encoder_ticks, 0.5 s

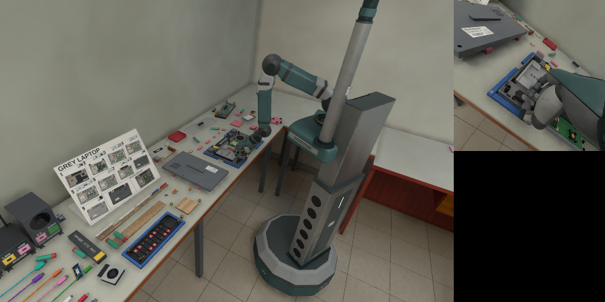R joints -40 61 127 -44 15, 363 283 819, -11 11 -99, 88 47 -4, 5, tips 18 32 107, 18 60 108, 7 45 62. Torso joints 771. Base. Camera -589 1043 1737, 67 -46 -58, -53 -84 5
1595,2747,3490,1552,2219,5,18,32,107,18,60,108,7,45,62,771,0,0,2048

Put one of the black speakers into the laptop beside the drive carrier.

1595,2754,3485,1549,2218,11,18,27,107,18,64,108,7,45,62,771,0,0,2048
